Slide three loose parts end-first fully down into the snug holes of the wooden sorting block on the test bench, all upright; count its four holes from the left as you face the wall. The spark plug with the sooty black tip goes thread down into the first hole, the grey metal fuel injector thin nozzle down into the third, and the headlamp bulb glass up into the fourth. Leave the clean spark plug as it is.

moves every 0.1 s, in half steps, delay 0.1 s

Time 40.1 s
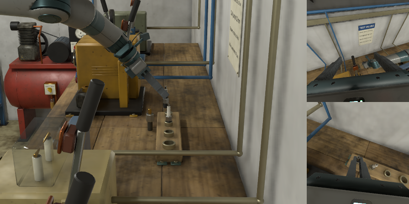C521 R511628606562577514522500402012e433536530 L454515640582550472473492404128e373519730

hold
hold
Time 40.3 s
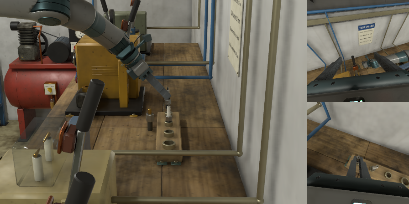C521 R512629606563577514522500402012e432538531 L454515640582550472473492404128e373519730

hold
hold
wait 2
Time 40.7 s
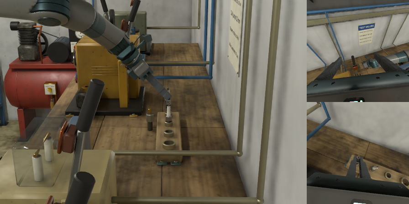C521 R513629606563577514522500402012e432538531 L454515640582550472473492404128e373519730

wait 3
R496502499
R496508499500502497500
R496514499
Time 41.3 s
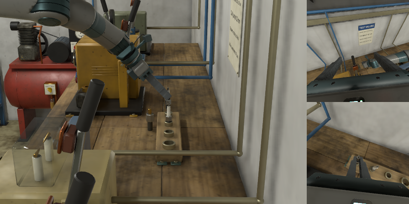C521 R513630606563577514522500402012e432538531 L454515640582550472473492404128e373519730

R497518497
R497514497
